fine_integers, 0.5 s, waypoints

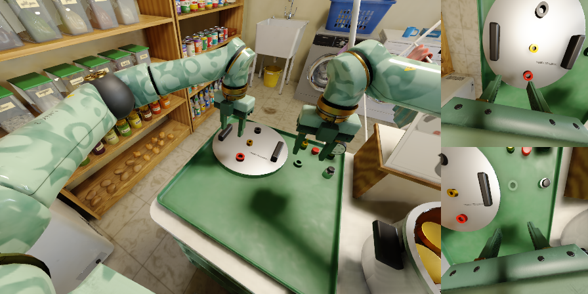R 542 -88 152, -1 0 -100, 0 -100 0, 54. L 591 139 128, -1 -1 -100, -27 -96 1, 54. Base. Head 21 46. Camera 186 28 473, 65 24 -72, 35 -94 0
54227,-8830,15182,-31406,-30,121,5423,59138,13950,12763,30987,-4306,-171,5394,0,0,0,3578,7989

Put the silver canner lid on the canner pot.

63678,-3123,9491,-31301,2405,-38,5423,66808,18732,9766,31270,-2293,-74,5394,-4,-2,1,3574,7993
